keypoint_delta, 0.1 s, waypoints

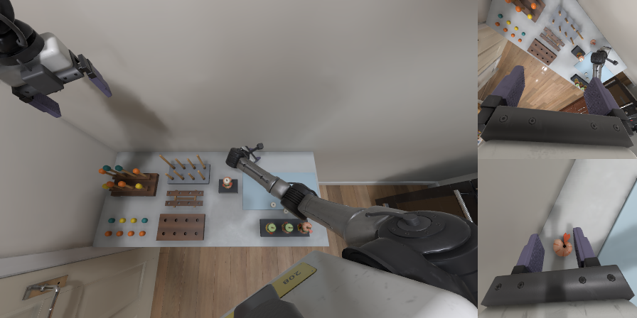R 81 856 353, 56 74 38, 56 0 -83, 47. L -333 288 251, 0 100 0, 86 0 50, 94. Base. Head -30 69. Camera 925, 0 93 36, 100 0 0

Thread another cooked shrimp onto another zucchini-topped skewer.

R500516500500500500500500500 L500500500 B500500500 E504498
